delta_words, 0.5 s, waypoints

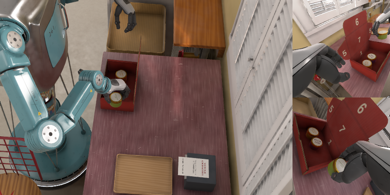R -41 1332 957, 0 100 -1, 86 0 51, 40, tips 15 19 124, 21 74 125, 4 74 125. L -25 1274 1294, -14 90 -41, -87 9 49, 26, tips 15 -27 124, 21 -67 126, 4 -67 126. Base. Camera 2224, 5 81 59, 100 -6 0

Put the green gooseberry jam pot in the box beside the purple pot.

R right 9 down 50 away 77 ccw 1 close 14t501518496i500486497m500495499 L right 0 tipaway 0 open 1t500500500i500500499m500501499 B499500500
